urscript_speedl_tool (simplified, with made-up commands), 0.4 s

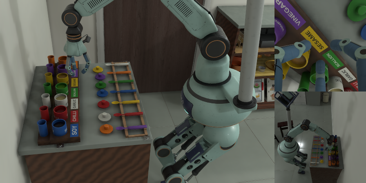R -239 685 1131, -1 100 1, 51 1 -86, 38, tips 0 -26 147, 24 14 147, -24 14 147. Base. Camera 776, 2 57 82, 100 -4 0

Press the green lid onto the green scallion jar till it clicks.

speedl(in_tool([0.167, 0.072, 0.064, -0.02, 0.00, 0.44]), a=5)
rq_move(241)
set_thumb([0.000, 0.019, -0.009])
set_index([-0.025, -0.014, -0.011])
set_middle([0.024, -0.015, -0.010])
set_base([0.000, 0.000, 0.000])
